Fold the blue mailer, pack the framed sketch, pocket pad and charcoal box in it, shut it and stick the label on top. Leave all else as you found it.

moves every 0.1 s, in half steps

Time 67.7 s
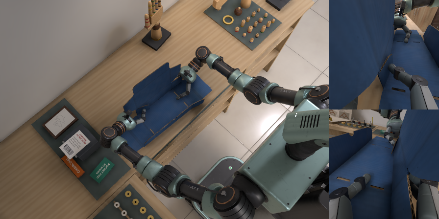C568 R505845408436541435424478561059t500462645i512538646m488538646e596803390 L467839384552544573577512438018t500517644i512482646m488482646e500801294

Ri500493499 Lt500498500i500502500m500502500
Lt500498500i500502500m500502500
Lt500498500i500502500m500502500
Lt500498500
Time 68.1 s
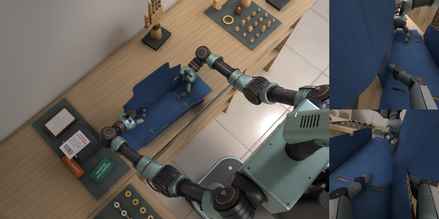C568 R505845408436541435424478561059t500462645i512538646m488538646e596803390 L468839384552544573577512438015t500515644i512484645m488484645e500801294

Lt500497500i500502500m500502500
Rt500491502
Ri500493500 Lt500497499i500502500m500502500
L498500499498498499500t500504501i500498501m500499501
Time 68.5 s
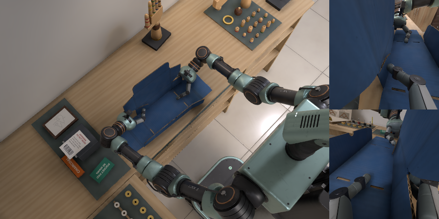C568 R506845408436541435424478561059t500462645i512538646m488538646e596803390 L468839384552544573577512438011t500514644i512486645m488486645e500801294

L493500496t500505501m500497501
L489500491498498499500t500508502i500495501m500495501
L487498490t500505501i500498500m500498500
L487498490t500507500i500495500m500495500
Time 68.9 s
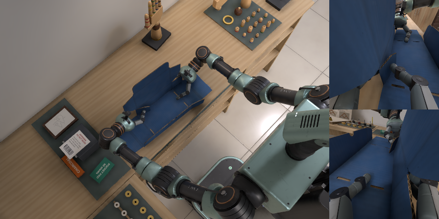C568 R506845408436541435424478561059t500462646i512539647m488538646e596803390 L466839382551545573578511439022t500522646i512482646m488482646e499800293

L486500489497500501500t500503500i500498500m500499500
Ri500492499 L486500489t500507499i500494500m500494500
L486500489t500503499i500497500m500497500
L484500488500498500500t500506499i500494500m500494500
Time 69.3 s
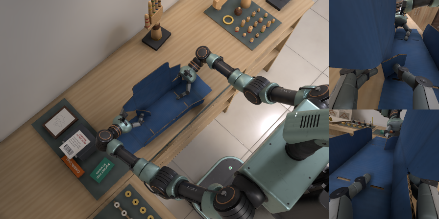C568 R506845408436541435424478561059t500462646i512539647m488538646e596803390 L463839380551546573578511439034t500529646i512478646m488478646e497799292

Rt500490500 L484500488499498502500t500503499i500496500
L479500481t500503500i500494500m500494500
L472498469499500502500t500499500i500496500
L469498449t500499500i500496500m500496500
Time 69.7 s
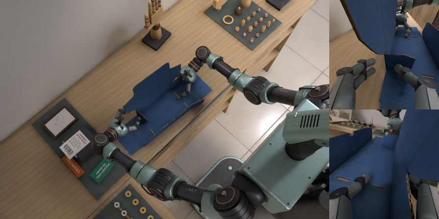C568 R505845408436541435424478561059t500462645i512538647m488538646e596803390 L458838375550547573579511439043t500532645i512472646m488472646e494798290

Rt500491501 L477496428501500503500i500498500m500498500
L491498413
L506500411
L512500437
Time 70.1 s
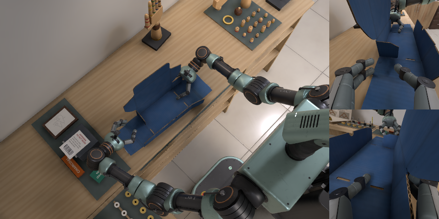C568 R505845408436541435424478561059t500462645i512538646m488538646e596803390 L455838358549547573579513439043t500531645i512470646m488470646e495802275

L509500473
hold
hold
L504500498
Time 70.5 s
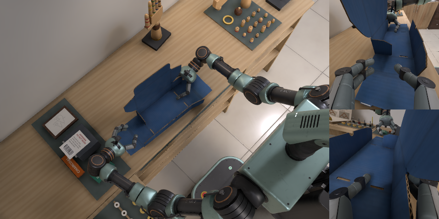C568 R506845408436541435424478561059t500462645i512538646m488538646e596803390 L456838354549547573579512439043t500531645i512470646m488470646e496803271

Rt500491502 L523502472
L544504445
L556506433
Ri500494499 L560506431
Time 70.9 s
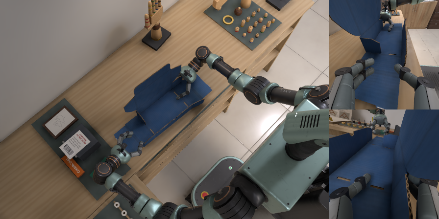C568 R506845408436541435424478561058t500462645i512537647m488538646e596803390 L463838346549547573579513439043t500531645i512470646m488470646e501807257

L560508433500502500500
L560508438t500501501
L559508458
L559506486500500500500
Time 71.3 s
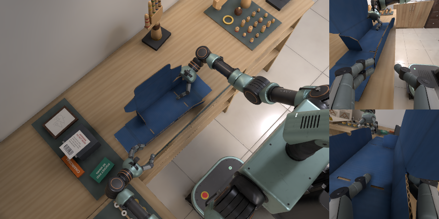C568 R506845408436541435424478561058t500462646i512538646m488538646e596802391 L477840331549548573578513439044t500531646i512470647m488470646e508806237

Rt500490501 L550502522
Ri500494500 L539500556500500500500
L510500578500500500500
Ri500496500 L484498579499498502500t500498499i500499501
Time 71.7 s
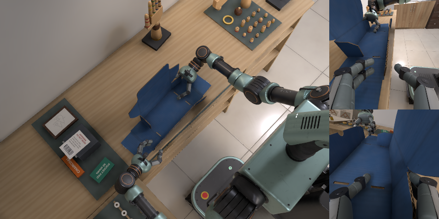C568 R506845408436541435424478560058t500461645i512536647m488538646e596802391 L484840339548547574579513440044t500531646i512470646m488470646e513810241

Rm500500501 L487496573501496503500t500495499i500502500m500503500
L506498569502496501500t500492498i500505499m500506499
Ri500497500 L521500554502494501500t500489498i500507499m500508499
Ri500498499 L527498541502494501500t500495499i500503499m500503499
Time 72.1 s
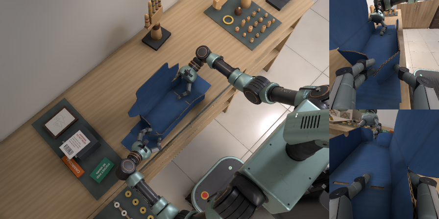C568 R506845409436542435424478561059t500461645i512536647m488538647e596802391 L484840351546548575580514442035t500526644i512474646m488475646e515815254

Rt500492501 L528498535503494502500t500498501i500499500
L525498536503492502500i500498500m500498500
L521500531504492500500
Ri500496500 L519500527504492500500t500499501
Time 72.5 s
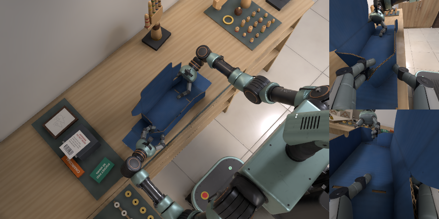C568 R506845409437542435423477560057t500464645i512538646m488538647e596802391 L488840354544548576581516444034t500526644i512474646m488475646e519816255

Rm500500499 L517500522503492499500
Rt500489501 L514498520503492499500
Rt500488501 L513498517504492500500
Rt500488502 L512498514
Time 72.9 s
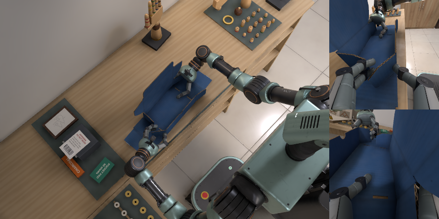C568 R506845409436542435424477561057t500464644i512540646m488538646e596802391 L490840356541547578583517446035t500526644i512473646m488475646e522817254

Rt500487502i500494500 L513498513503494499500
Ri500493500 L512496512503494499500
hold
Rt500486501
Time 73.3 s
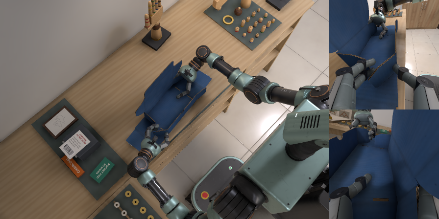C568 R506845409436542436424477561058t500464645i512539646m488538646e596802391 L492840356539547579584517448036t500527644i512473646m488475646e523818253

Ri500493500 L503498511
hold
Rt500486502i500493500m500500501 Lt500497500
hold
Rt500486502i500492500
Rt500486501
hold
L499498509
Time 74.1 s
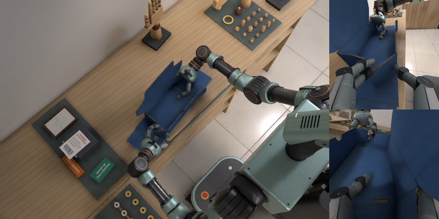C568 R506845409435541436424477561059t500462646i512538647m488538647e596802391 L492840356539546579584517448036t500528645i512473646m488475646e524818253

Rt500486500 L496498507
Ri500493499 L491498504
L487498502
Rm500500499 L487500499
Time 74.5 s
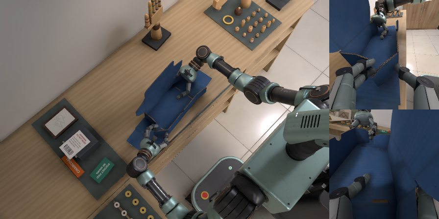C568 R506845409435541436425477561059t500461645i512538647m488538647e596802391 L491840356539546580584517449039t500530645i512473646m488475646e523818253

L483500497
L482500494500500500500
Rt500488501 L483500490t500494499i500502500m500502500
L482502487t500494499
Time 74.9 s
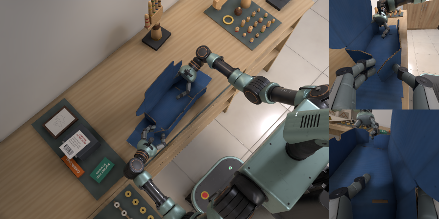C568 R506845409435541436425477561059t500461645i512538647m488538646e596802391 L487840354539546580584517449034t500526645i512474646m488476646e520816252

Rm500501500 L483502485i500503500m500502500
L482500483498502499500t500506501i500496501m500494501
Ri500494499 L481500482t500509501
L474498480499502502500t500509501
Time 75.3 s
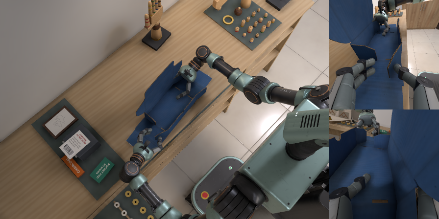C568 R506845409435541436424477561059t500461645i512538647m488538646e596802391 L484840351540546579584517448039t500529645i512473646m488473646e517814249

L467488485502504504500i500496500m500496500
Rt500489501m500500501 L459474494508506507500t500503500i500495500m500495500
L451458508513510510500
L448444518514512511500t500502500i500496500m500496500
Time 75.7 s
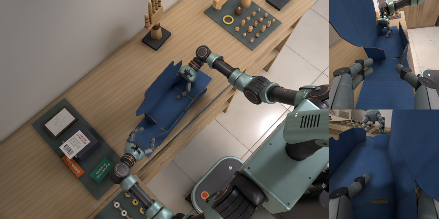C568 R506845409435541436424477561059t500462645i512538646m488539647e596802391 L474833350542543580579525444050t500534646i512467646m488467646e510811250

L446436524515514514500
L447434527517514515500t500502500i500498500m500498500
L449434531517512515500
Ri500494500 L450434533517512515500i500498500m500499500
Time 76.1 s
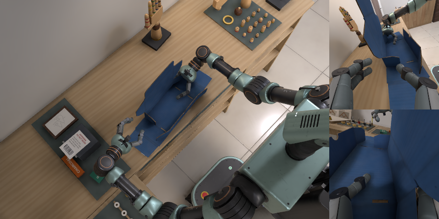C568 R506845409435541436424477561059t500462645i512538646m488538647e596802391 L463819356546538580570540441054t500536646i512465646m488465646e500806260

Rt500489501 L452434534517512515500t500501500i500499500m500499500
L454434535520512514500
Rt500490500m500499499 L454436535518512513500
L453434537517512515500
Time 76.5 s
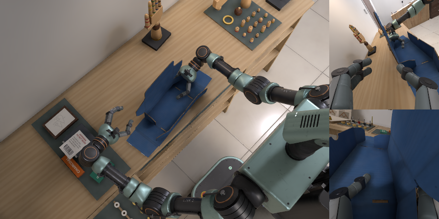C568 R506845409435541436424477561059t500462645i512538647m488538647e597803391 L453805363550532581559555441055t500537646i512465646m488465646e491799273

L454434538519512516500
Rt500490501 L459440534517510515500
Rm500501500 L475460522511506509500
L492486509
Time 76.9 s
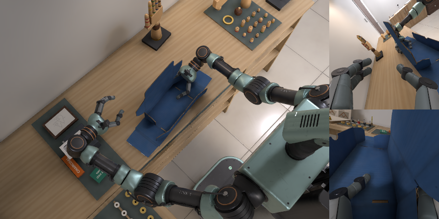C568 R506845409435541436425477562059t500461645i512538647m488537646e597803390 L446794369553528580551565444055t500537646i512465646m488465646e484788284

Ri500495499
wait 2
Rt500490502
hold
Ri500494500m500501501 L498502499
hold
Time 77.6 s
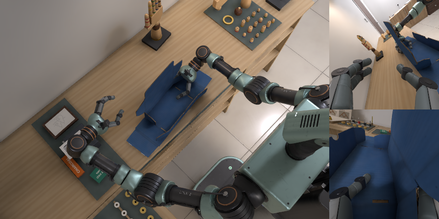C568 R506845409436541436424477561059t500462645i512538646m488538646e597803390 L446794369552528580551565444055t500537646i512465646m488465646e484788284

Rt500490501
hold
hold
L516528484491490492500t500495500i500505500m500505500
L535554468482480483500
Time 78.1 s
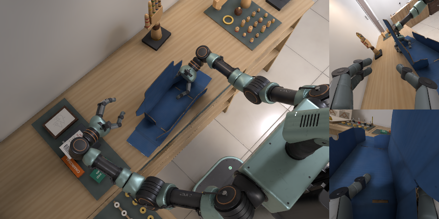C568 R506845409436541435424477561059t500462645i512538647m488539647e596803390 L448798367549530582556560444051t500535646i512466646m488466646e485790281

R508532491506500501500 L546566458480478479500t500495500
Rm500499499 L545564459480478479500t500497499
L544566461480476479500t500499500
L544568461480476479500i500501500
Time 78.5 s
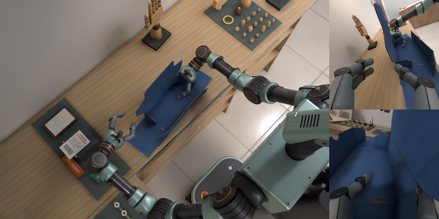C568 R506845409436541435424477561059t500462645i512538647m488538646e596802391 L457812358540536585574542448045t500531645i512469646m488469646e495803263

Ri500493500 L544566461481476482500
L544564461481478482500
L543566458480478479500
L545564459480478479500
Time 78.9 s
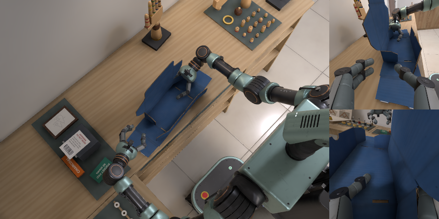C568 R506845409436541435424477561059t500462645i512539647m488538646e596802391 L466825350532542585586526455045t500531646i512470646m488469646e505807247

Ri500493499 L549556460486482485500
L557546459491490492500
L564542459
Rt500489501m500500501 L568536464
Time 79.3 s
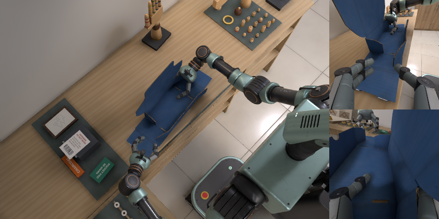C568 R506845409436541435424477561059t500462645i512538647m488538646e596802391 L479837340527547584591516462045t500531646i512470646m488469646e513806232

L576530470500500500500
L581522485
L579512512500498500500
L570506535502498501500
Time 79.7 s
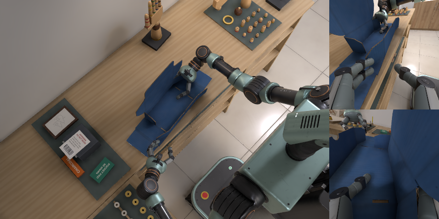C568 R506845409436541435424477561059t500462645i512538647m488538647e596802391 L496841339526546585592516463045t500531646i512470646m488469646e525807225

Ri500492500 L536500556502498501500
Rm500501500 L501498568502496501500t500499500
Ri500492499m500501499 L493498570501494503500t500496499i500502500m500502500
Ri500492499 L504500565501494503500t500492498i500505499m500505499
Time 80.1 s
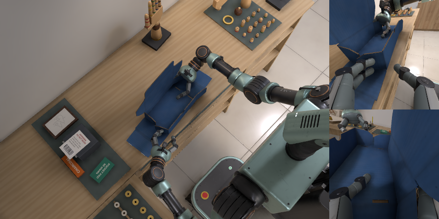C568 R506845409436541435424477561059t500462645i512538647m488538647e596802391 L498841353522546586592518467041t500529645i512473646m488470646e535817239

L515498553501494503500t500489497i500506499m500508498
L520500537t500493499m500506499
L516500524500496500500t500499500i500501500m500502500
L512500514502496501500t500500501i500502501m500502501
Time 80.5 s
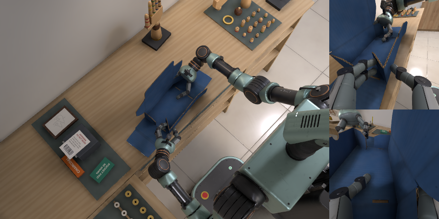C568 R506845409436541435424477561059t500462645i512538647m488539646e596802391 L502840360519545587593519470028t500521644i512476645m488476645e543821250

Rm500499500 L511500509t500499501i500502501
L509500508500498500500
L508500507500496500500t500498500i500503500m500502500
Ri500492499 L509500505t500498500i500504500m500503500
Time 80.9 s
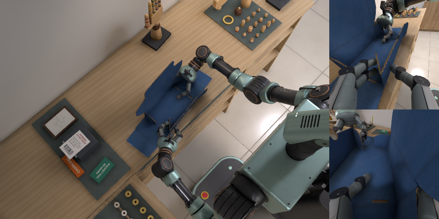C568 R506845409436541435424477561059t500462645i512538647m488538646e596802391 L504840361516545588594520472026t500521644i512477646m488478646e547822252

Rt500489500 L507500504501498503500t500498500
L507500504501498503500t500498500m500502500
L508500502502498501500t500497500i500503500m500502500
Rt500489501m500500501 L506500501500498500500i500503500m500502500
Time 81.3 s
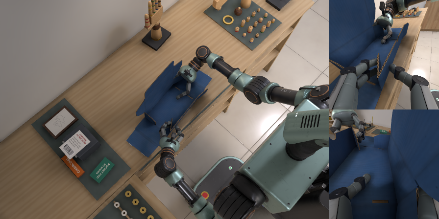C568 R506845409435541436424477561059t500462645i512538646m488538646e596802391 L505840362514544589594522474021t500518644i512480646m488481646e550822252

L504500500500498500500i500504500m500502500
L502500501t500498500i500504499m500502500
Lt500497500i500504499m500502500
Lm500502499
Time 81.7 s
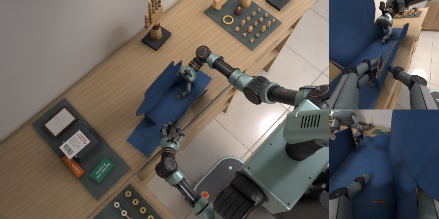C568 R506845409435541436424477561059t500462645i512538646m488538647e596802391 L506840362514544589594522475017t500517645i512482646m488483646e552822252

Lt500497499i500503499
Lt500497499i500504500m500502500
Lm500502500
Rt500490502 Lt500497499
